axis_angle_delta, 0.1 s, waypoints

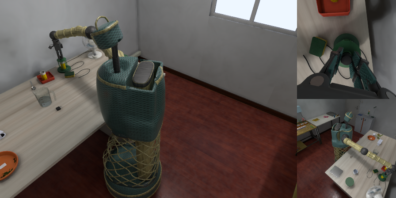R 911 -660 164, 0 0 -100, 55 -84 0, 29. Base. Camera -405 1166 1350, 16 -74 -65, -98 -20 0

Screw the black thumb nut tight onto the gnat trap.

position: 0.0 0.0 -0.4; rotation: 0.31 0.13 -0.94 0.4; gripper: 2.0
base: 0.1 0.0 0.0
